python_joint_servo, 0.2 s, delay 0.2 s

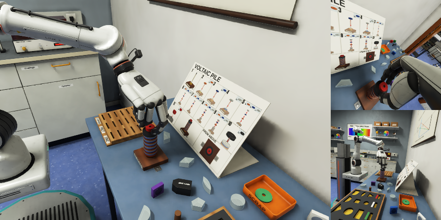R joints 19 -2 106 -48 60 40, 552 -252 154, 0 0 -100, 48 -88 0, 36, tips 17 37 177, 35 94 178, 9 95 178, -15 60 82, -32 58 73. Torso joints 350. Camera 326 -806 576, 39 76 -52, 90 -45 2
arm.servo_j([0.338, -0.035, 1.847, -0.830, 1.051, 0.704])
arm.gripper.move(0.036)
arm.move_thumb(0.017, 0.037, 0.177)
arm.move_index(0.035, 0.094, 0.178)
arm.move_middle(0.009, 0.095, 0.178)
arm.move_ring(-0.015, 0.060, 0.082)
arm.move_little(-0.032, 0.058, 0.073)
torso.move(0.350)

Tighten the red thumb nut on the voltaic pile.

arm.servo_j([0.351, -0.064, 1.779, -0.796, 1.125, 0.570])
arm.gripper.move(0.079)
arm.move_thumb(0.020, 0.017, 0.177)
arm.move_index(0.034, 0.117, 0.178)
arm.move_middle(0.009, 0.117, 0.178)
arm.move_ring(-0.015, 0.059, 0.091)
arm.move_little(-0.030, 0.056, 0.084)
